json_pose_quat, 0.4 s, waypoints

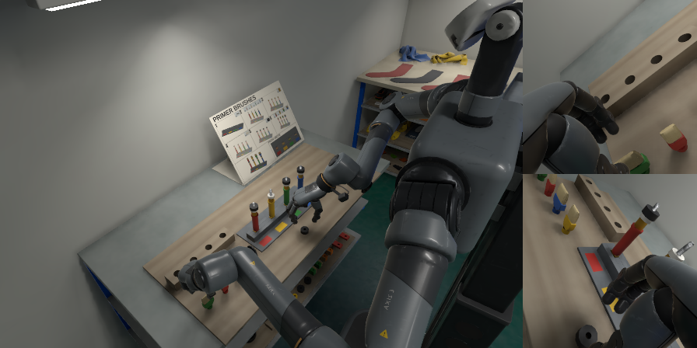R 398 41 73, -2 4 -100, 85 53 1, 46, tips 17 16 123, 26 78 124, 6 78 125, -13 40 67. L 488 424 94, 1 -1 -100, -100 10 -1, 34, tips 17 -22 123, 26 -72 125, 6 -72 124, -13 -41 66. Camera 38 711 875, 48 -61 -63, -81 -58 -6
{"right": {"position": [0.398, 0.041, 0.073], "rotation": [0.017, -0.486, -0.874, -0.016], "gripper": 0.046, "thumb": [0.017, 0.016, 0.123], "index": [0.026, 0.078, 0.124], "middle": [0.006, 0.078, 0.125], "ring": [-0.013, 0.040, 0.067]}, "left": {"position": [0.488, 0.424, 0.094], "rotation": [0.001, 0.672, -0.740, 0.005], "gripper": 0.034, "thumb": [0.017, -0.022, 0.123], "index": [0.026, -0.072, 0.125], "middle": [0.006, -0.072, 0.124], "ring": [-0.013, -0.041, 0.066]}}

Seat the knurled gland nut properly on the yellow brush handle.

{"right": {"position": [0.397, 0.041, 0.059], "rotation": [-0.002, -0.475, -0.880, -0.003], "gripper": 0.044, "thumb": [0.017, 0.017, 0.123], "index": [0.026, 0.077, 0.124], "middle": [0.006, 0.076, 0.124]}, "left": {"gripper": 0.033, "index": [0.026, -0.072, 0.124], "middle": [0.006, -0.072, 0.125]}}
